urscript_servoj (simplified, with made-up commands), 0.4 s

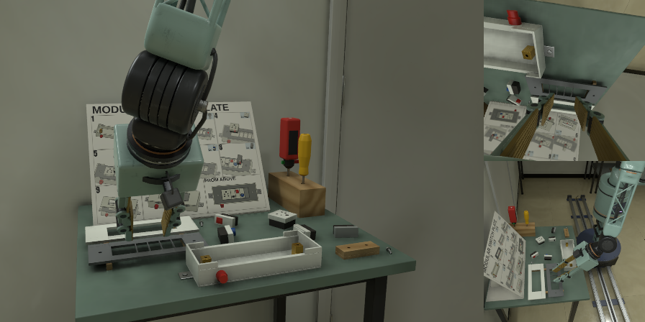R joints 26 56 105 88 -37 -30, 719 -554 66, 0 -67 -74, 100 1 0, 56. Torso joints 152. Camera 812 219 344, -33 -92 -20, -94 33 1
servoj([0.4452, 0.9767, 1.8257, 1.5272, -0.6463, -0.5243])
rq_move(174)
set_torso([0.152])

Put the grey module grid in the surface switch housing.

servoj([0.4482, 0.9827, 1.8243, 1.5149, -0.6453, -0.5132])
